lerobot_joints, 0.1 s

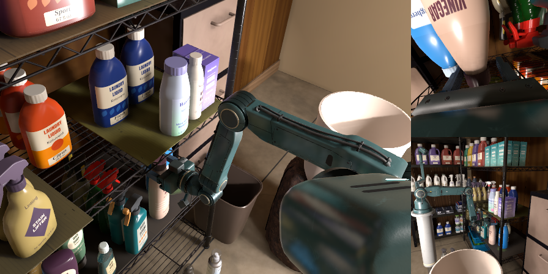R joints 1 87 90 0 -82 1, 629 -11 715, 99 -2 -10, 2 100 0, 72. Camera 76 582 1528, 40 -64 -65, -80 -59 8
{"j1.pos": 0.9, "j2.pos": 87.2, "j3.pos": 90.2, "j4.pos": 0.5, "j5.pos": -81.6, "j6.pos": 0.6, "grip.pos": 66}

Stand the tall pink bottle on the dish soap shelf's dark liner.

{"j1.pos": 0.9, "j2.pos": 87.0, "j3.pos": 91.0, "j4.pos": 0.2, "j5.pos": -82.0, "j6.pos": 0.3, "grip.pos": 66}
